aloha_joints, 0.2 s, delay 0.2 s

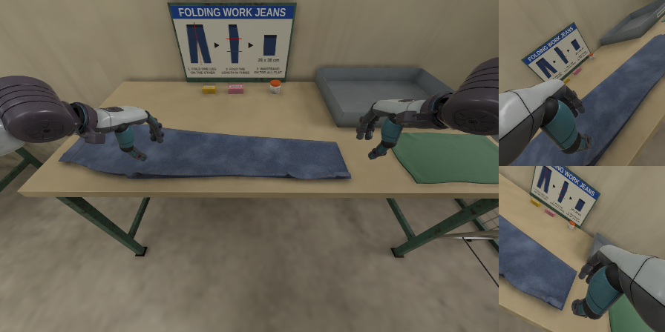R joints 71 75 -33 134 53 -77 53, 625 -328 963, 9 0 -100, 100 0 9, 50, tips 21 23 153, 30 94 155, 6 93 154. L joints 86 78 -56 130 58 -55 37, 648 295 932, 14 -4 -99, -93 33 -15, 51, tips 21 -23 153, 30 -93 155, 6 -94 154. Torso joints 365. Base. Head 0 49. Camera 235 0 1312, 66 0 -75, 0 -100 0
[1.508, 1.361, -0.974, 2.261, 1.018, -0.965, 0.644, 0.42, 0.021, -0.023, 0.153, 0.030, -0.093, 0.155, 0.006, -0.094, 0.154, 1.239, 1.305, -0.572, 2.339, 0.922, -1.342, 0.919, 0.42, 0.021, 0.023, 0.153, 0.030, 0.094, 0.155, 0.006, 0.093, 0.154, 0.365, 0.000, 0.000, 0.000, 0.001, 0.849]

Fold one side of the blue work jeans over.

[1.550, 1.268, -0.971, 2.218, 1.101, -1.043, 0.546, 0.46, 0.022, -0.021, 0.153, 0.030, -0.095, 0.155, 0.006, -0.096, 0.154, 1.165, 1.506, -0.523, 2.216, 1.129, -1.158, 0.762, 0.46, 0.021, 0.021, 0.153, 0.030, 0.096, 0.155, 0.006, 0.095, 0.155, 0.365, 0.000, 0.000, 0.000, 0.000, 0.849]
